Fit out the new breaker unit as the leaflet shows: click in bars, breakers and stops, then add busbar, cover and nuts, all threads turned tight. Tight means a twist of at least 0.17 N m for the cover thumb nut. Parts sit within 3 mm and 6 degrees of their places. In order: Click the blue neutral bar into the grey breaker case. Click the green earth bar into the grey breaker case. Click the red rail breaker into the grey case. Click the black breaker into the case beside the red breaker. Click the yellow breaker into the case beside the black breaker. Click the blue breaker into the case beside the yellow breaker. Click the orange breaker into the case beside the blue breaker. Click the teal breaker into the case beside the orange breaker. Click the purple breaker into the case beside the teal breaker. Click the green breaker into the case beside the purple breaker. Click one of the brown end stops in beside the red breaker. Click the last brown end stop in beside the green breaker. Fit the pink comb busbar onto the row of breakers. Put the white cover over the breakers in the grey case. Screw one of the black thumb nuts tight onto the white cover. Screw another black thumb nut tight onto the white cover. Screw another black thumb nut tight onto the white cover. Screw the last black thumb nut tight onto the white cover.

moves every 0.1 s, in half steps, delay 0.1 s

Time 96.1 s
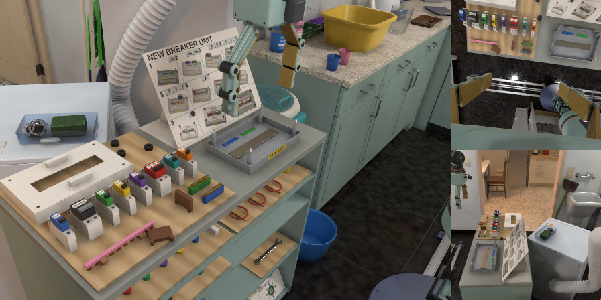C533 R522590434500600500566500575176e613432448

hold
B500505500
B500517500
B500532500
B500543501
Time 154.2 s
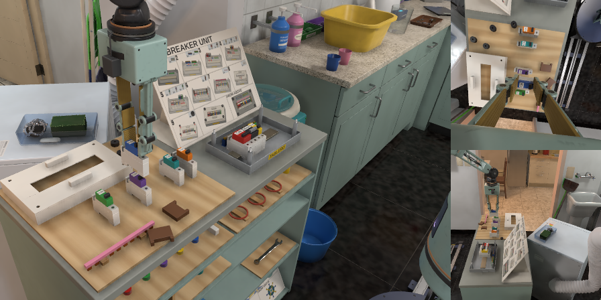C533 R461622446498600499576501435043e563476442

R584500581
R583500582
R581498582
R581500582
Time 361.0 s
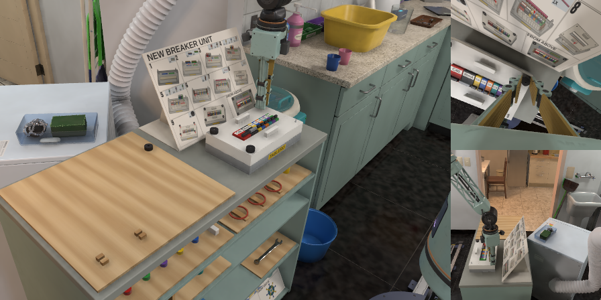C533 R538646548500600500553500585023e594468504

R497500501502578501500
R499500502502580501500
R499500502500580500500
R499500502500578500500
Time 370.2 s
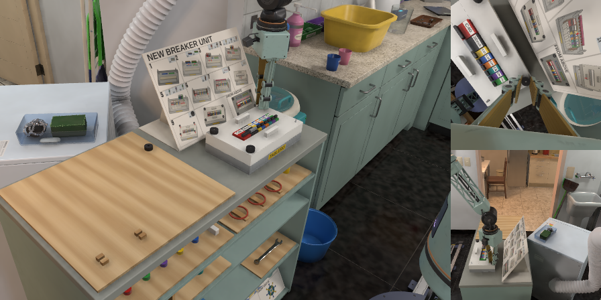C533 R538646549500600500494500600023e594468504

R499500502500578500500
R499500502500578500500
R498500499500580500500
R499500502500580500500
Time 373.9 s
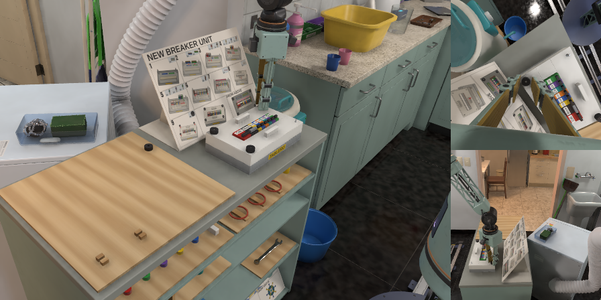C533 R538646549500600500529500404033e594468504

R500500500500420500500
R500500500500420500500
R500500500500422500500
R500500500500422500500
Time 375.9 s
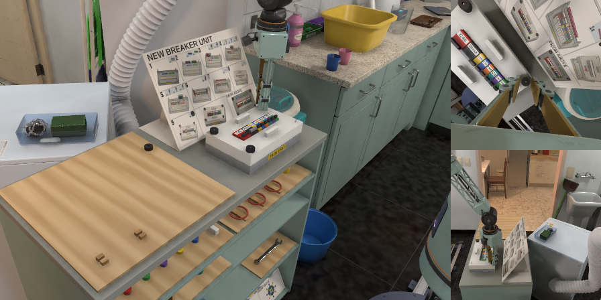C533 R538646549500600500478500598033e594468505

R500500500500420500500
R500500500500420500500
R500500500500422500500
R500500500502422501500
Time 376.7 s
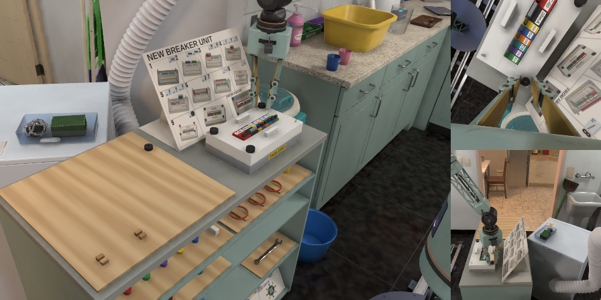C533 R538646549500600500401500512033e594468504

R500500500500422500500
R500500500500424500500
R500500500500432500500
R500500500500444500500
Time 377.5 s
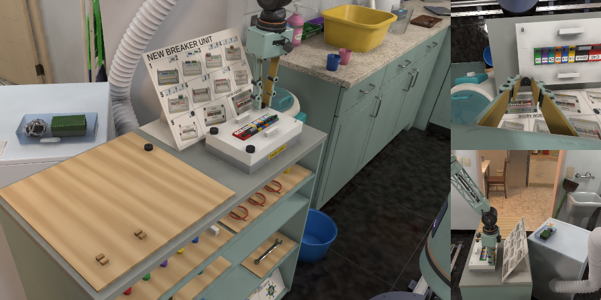C533 R538646549500600500421500438024e594468504

hold
hold
hold
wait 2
R500500500500534500500
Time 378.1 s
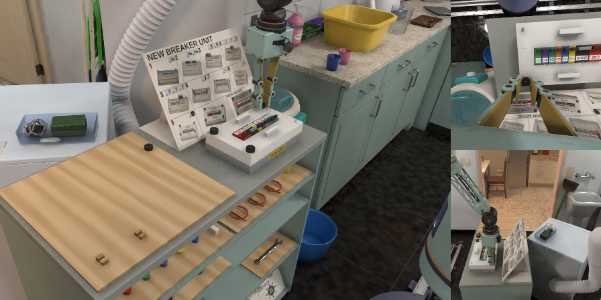C533 R538646549500600500421500438023e594468504

R500500500500568500500
R500500500500578500500
R500500500500578500500
R500500500500580500500
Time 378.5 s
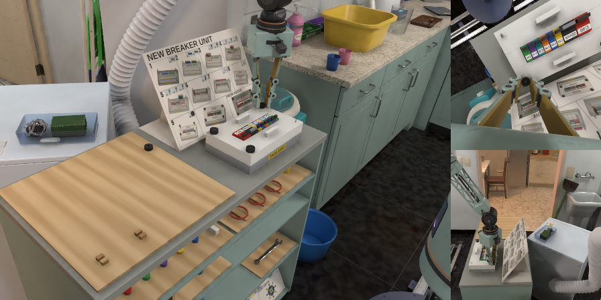C533 R538646549500600500402500482023e594468504

R500500500500580500500
R500500500500578500500
R498500499500578500500
R498500499500580500500
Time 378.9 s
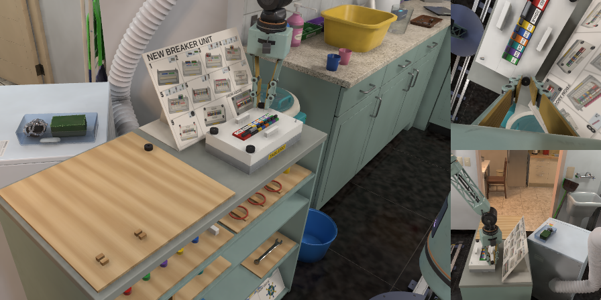C533 R538646549500600500413500549023e594468504

R498500499500580500500
R498500499500578500500
R498498499500578500500
R498498499499580502500
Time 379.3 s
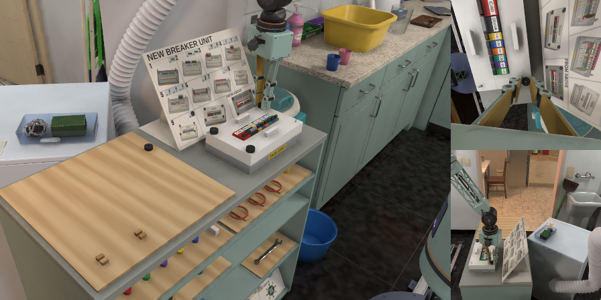C533 R538646549500600500457500590023e594468504

R498498499499578502500
R497498501500578500500
R497498501500580500500
R497498501499580502500
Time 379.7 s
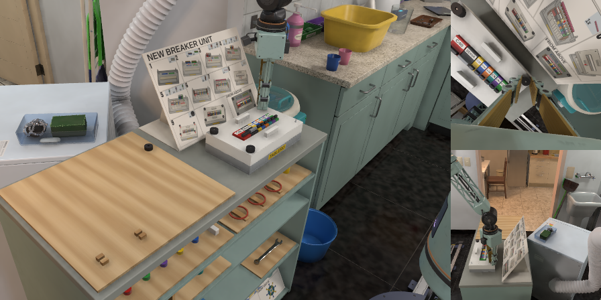C533 R538647548501600500517500599023e594468504

R497498501499578502500
R497498501500578500500
R497498501500580500500
R497498501501580503500
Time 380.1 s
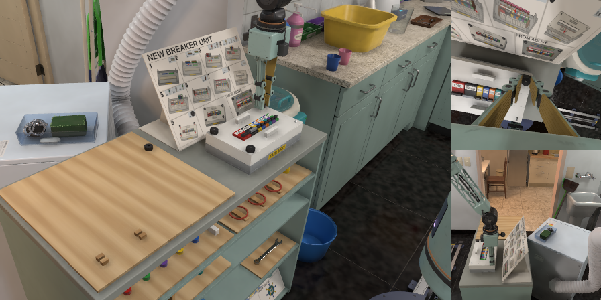C533 R538647548501600500571500571023e594468504

R499498502501578503500
R499498502500578500500
R499498502500578500500
R499498502500580500500
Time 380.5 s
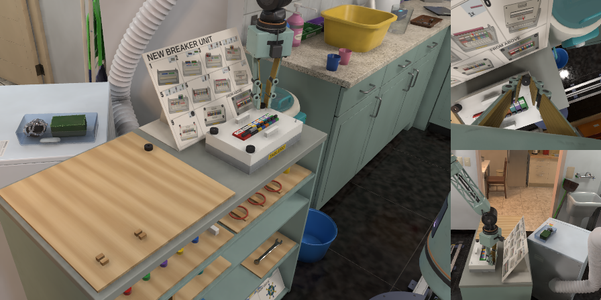C533 R538647548500600500598500518023e594468504

R499498502502580501500
R499498502500580500500
R499498502500578500500
R499498502502578501500
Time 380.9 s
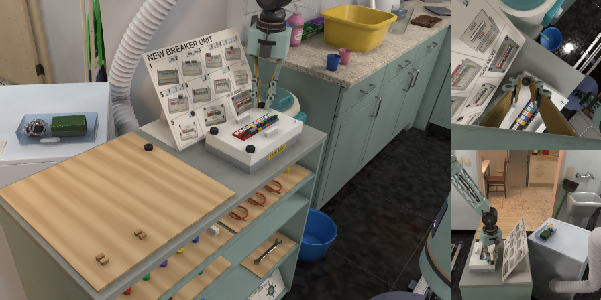C533 R538647548500600500591500457023e594468505

R499498502502578501500
R501498503500580500500
R501498503499580502500
R501498503500580500500
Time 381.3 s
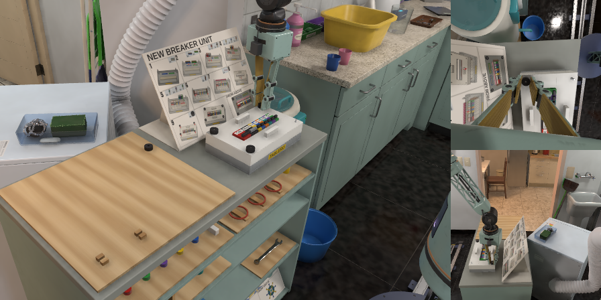C533 R538647548500600499549500413023e594468505

R502498501500578500500
R502498501500578500500
R502498501500576500500
R502498501501568498500
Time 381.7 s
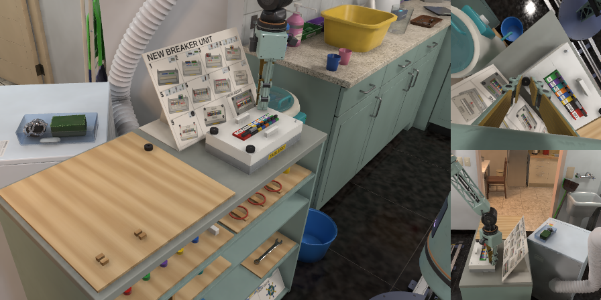C533 R538647549499600500491500400023e594468505

R502498501501556498500
R502498501500540500500
R502498501500524500510
R500498500500510500509
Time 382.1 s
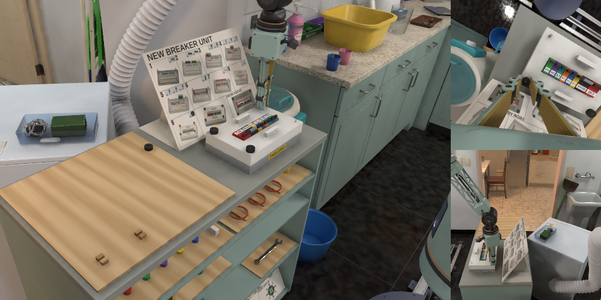C533 R538647549500600500460500408023e594468505

hold
hold
hold
hold
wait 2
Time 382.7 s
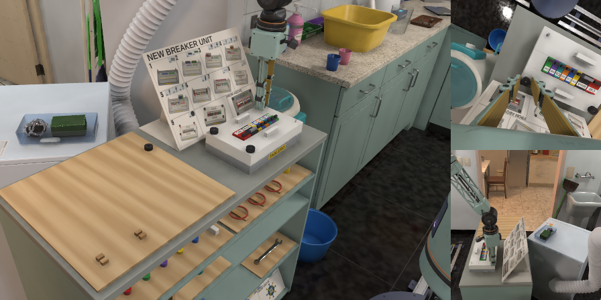C533 R538646549500600500459500409033e594468505

R500500500500466500500
R500500500500432500500
R500500500500420500500
R500500500500420500500
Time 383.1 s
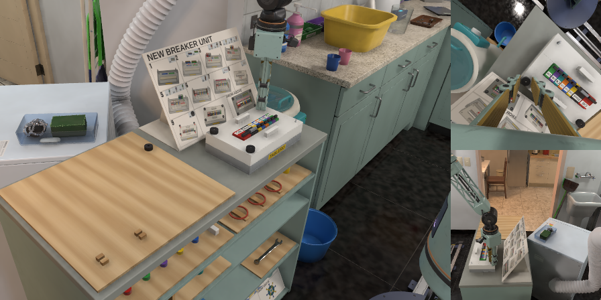C533 R538646549500600500499500400033e594468505

R502500501500420500500
R502500501500420500500
R500500500500422500500
R500500500500422500500
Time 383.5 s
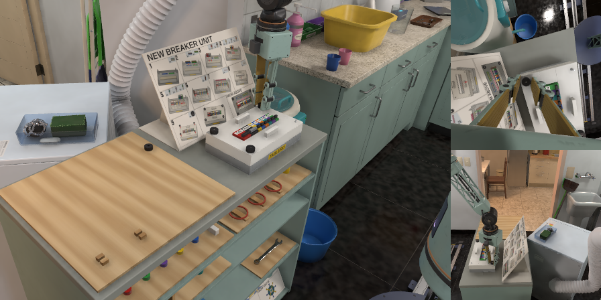C533 R538646549500600500557500418033e594468505

R500500500500420500500
R500500500500420500500
R500500500500420500500
R500500500500420500500
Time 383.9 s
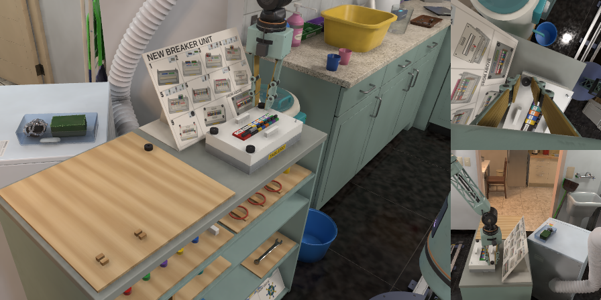C533 R538646549500600500594500467033e594468505

R500500500500422500500
R500500500500422500500
R500500500500422500500
R501500498500420500500
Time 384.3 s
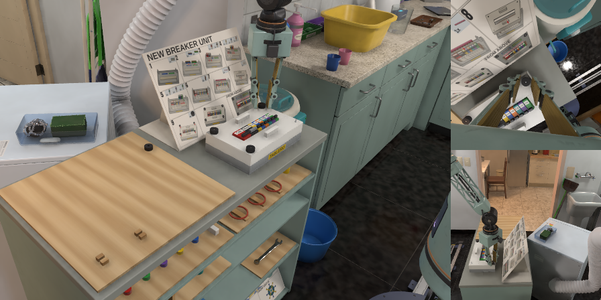C533 R538646549500600500596500526033e594468505

R501500498500420500500
R500500500500422500500
R499500502500424500500
R500500500500430500500
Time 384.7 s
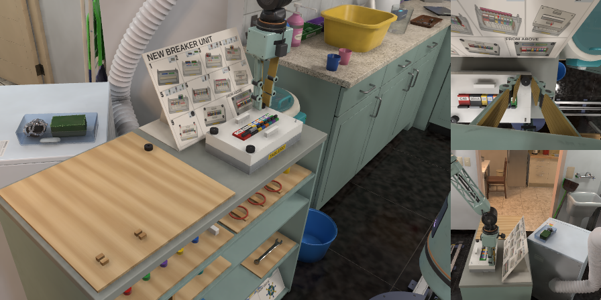C533 R538646549500600500564500577033e594468505

R500500500500440500500
R500500500500456500500
R500500500500474500480
R500500500500488500500
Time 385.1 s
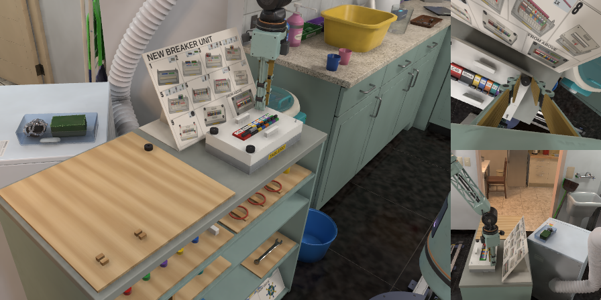C533 R538646549500600500534500594033e594468505

hold
hold
hold
hold
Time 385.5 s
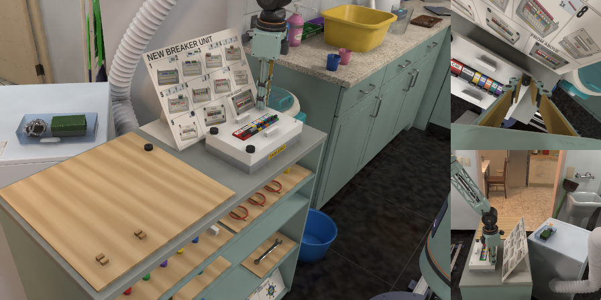C533 R538646549500600500532500595023e594468504

R500500500500508500500
R500500500500538500500
R500500500500566500500
R500500500500576500500
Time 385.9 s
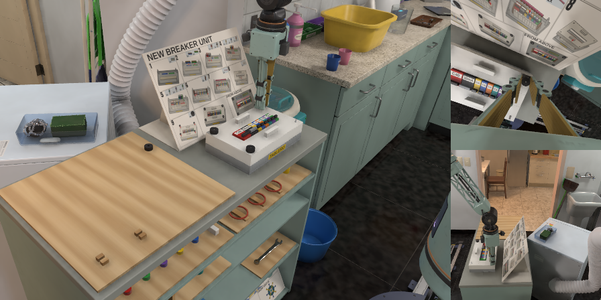C533 R538646549500600500557500582023e594468505

R500500500500578500500
R500500500500578500500
R500500500500576500500
R500500500500578500500
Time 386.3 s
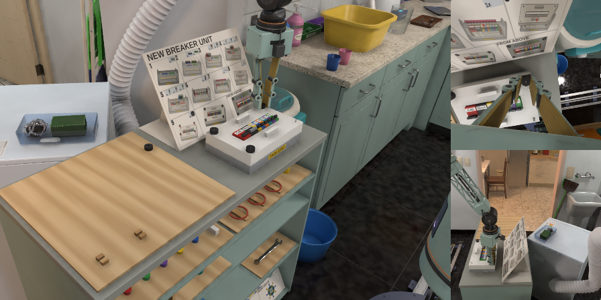C533 R538646549500600500593500536023e594468505

R500500500500578500500
R500500500500578500500
R500500500500576500500
R500500500500576500500
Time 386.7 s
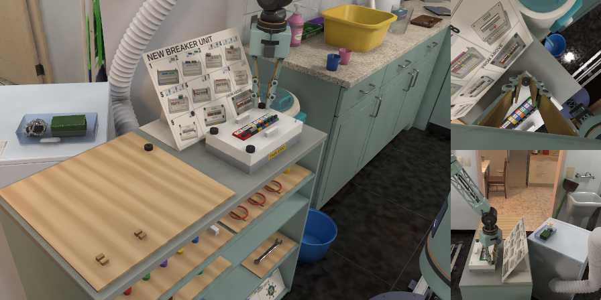C533 R538646549500600500597500477023e594468504

R500500500500578500500
R500500500500578500500
R500500500500574500500
R500500500500570500500
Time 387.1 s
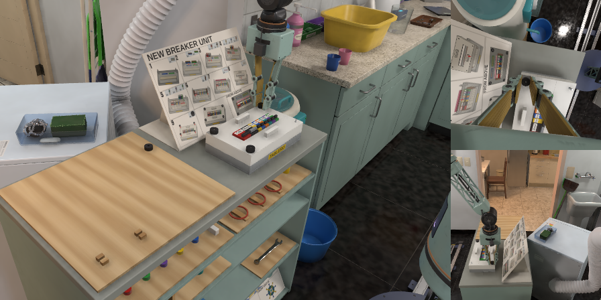C533 R538646549500600500569500427023e594468504

R500500500500566500500
R500500500500560500500
R500500500500554500500
R500500500500550500500
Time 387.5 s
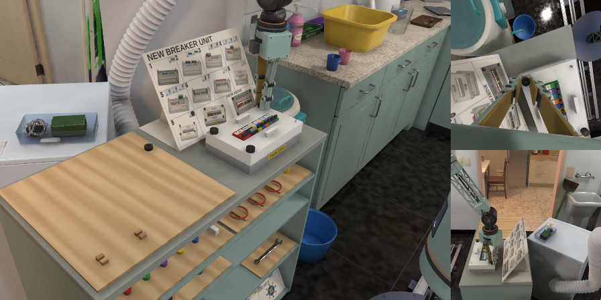C533 R538647549500600500530500404024e594468504

R500500500500546500500
R500498500500540500500
R500498500500532500500
R500498500500526500500
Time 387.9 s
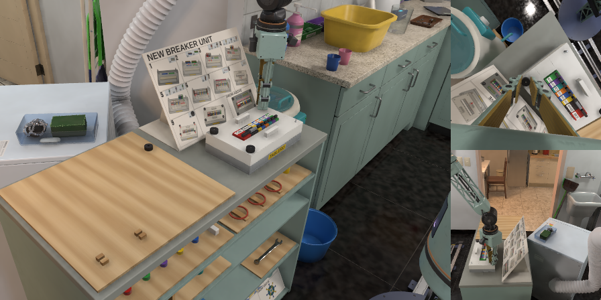C533 R538647549500600500501500400023e594468504

R500498500500516500500
R500500500500508500500
hold
hold
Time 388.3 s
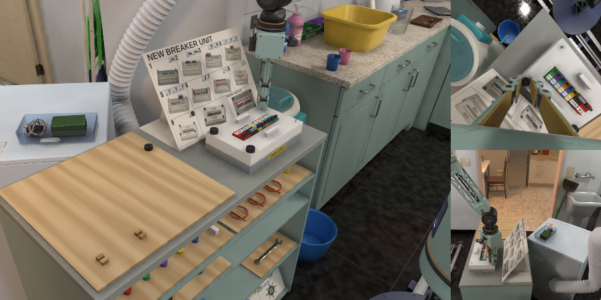C533 R538647549500600500494500400023e594468504

R500500500500504500510
hold
hold
hold
hold
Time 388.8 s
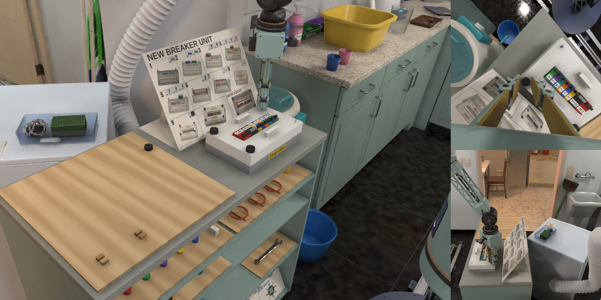C533 R538647549500600500493500400033e594468504

hold
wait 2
R500490500
R498478499500498500500
R494460498500494500500
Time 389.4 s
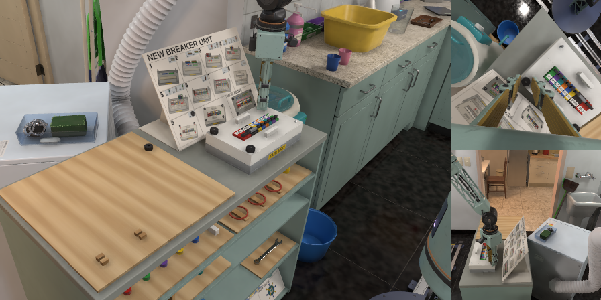C533 R538645549500600500493500400033e595467503

R486444493500486500500
R468428482500468500500
R447420471500448500500
R429420460498430499500
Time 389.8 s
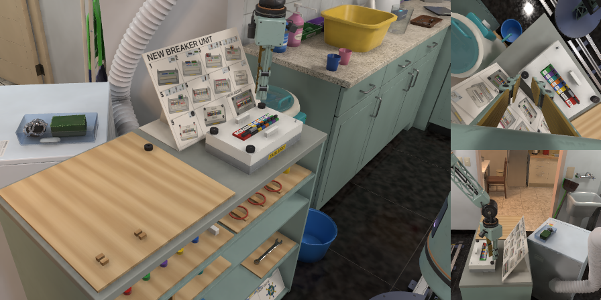C533 R533631546499600501511501401033e599461496

R415424453498416499508
R409438451500412500500
R407456450500410500500
R407476450498410499500
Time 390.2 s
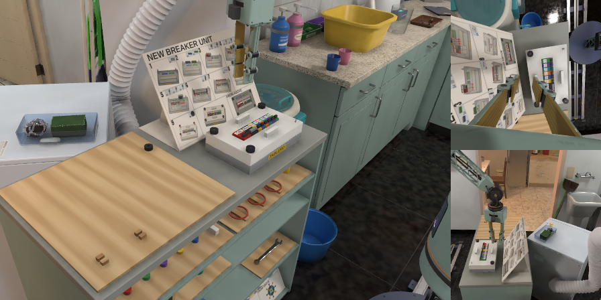C533 R517617537500600501561501421041e596459488

R405492450498410499500
R407502450497408501500
R410500449499408504500
R407502450499410504500
